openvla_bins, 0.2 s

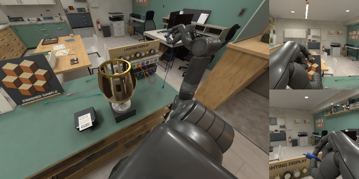R 183 -295 512, -60 -11 79, 28 -96 8, 1, tips 18 35 107, 18 56 109, 7 46 62, -10 44 56, -22 42 50. L -516 130 87, 30 -24 92, 55 83 4, 15, tips 18 -26 107, 17 -68 108, 7 -44 74, -10 -41 66, -21 -39 60. Base. Head -44 45. Camera 607, 0 -70 -71

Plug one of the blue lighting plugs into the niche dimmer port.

128 128 128 128 128 128 0 128 128 128 128 128 128 128 128 128 128 128 128 128 128 128 128 128 128 128 128 128 39 128 128 128 128 128 128 128 128 128 128 128 128 128 128 128 128 128 128 128 128
